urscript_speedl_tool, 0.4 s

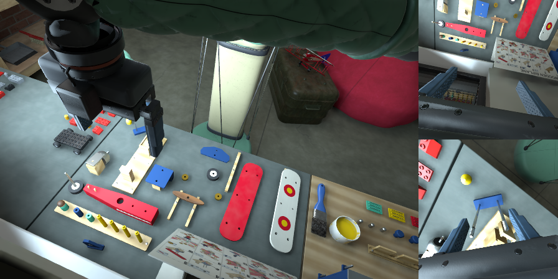R -237 742 703, 0 100 0, 89 0 47, 74. L -109 275 218, 0 100 0, 94 0 -35, 110. Base. Camera 854, 7 78 62, 100 -9 0

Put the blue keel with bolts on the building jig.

speedl(in_tool([0.000, -0.001, 0.003, 0.00, 0.00, 0.00]), a=5) # right
rq_move(176) # right
speedl(in_tool([0.001, 0.000, 0.001, -0.01, 0.00, 0.00]), a=5) # left
rq_move(28) # left
set_base([0.000, 0.000, 0.000])
